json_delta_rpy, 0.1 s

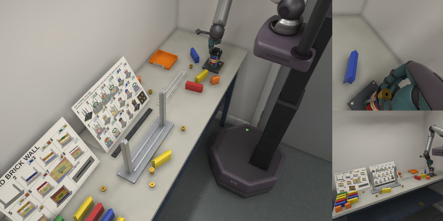R 431 -76 153, 0 0 -100, 36 -93 0, 15, tips 15 31 124, 24 60 125, 6 63 125, -10 43 56, -22 42 51. Base. Camera -59 1314 1258, 33 -56 -76, -86 -50 0

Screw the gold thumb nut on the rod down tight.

{"arm": {"position": {"x": 0.2, "y": -0.3, "z": 0.0}, "rotation": {"roll": 0.0, "pitch": 0.1, "yaw": -9.7}, "grip": 0.00}}
